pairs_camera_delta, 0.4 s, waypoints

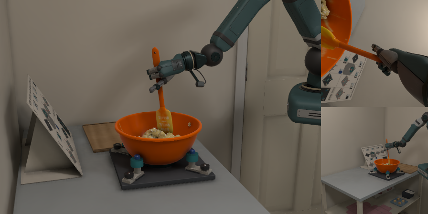R -54 -98 1395, -87 23 44, -43 11 -90, 0, tips 64 96 80, 22 46 55, 5 45 55. Base. Camera 606, 0 -96 -28

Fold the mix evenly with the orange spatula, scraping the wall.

position x=+0 y=-1 z=+1 rotation rx=-0.2 ry=+0.0 rz=+0.0 thumb thumb_x=+0 thumb_y=+0 thumb_z=+0 index index_x=+1 index_y=+3 index_z=+0 middle middle_x=+1 middle_y=+2 middle_z=-3 | base forward=+0 left=+0 turn_left=+0.0
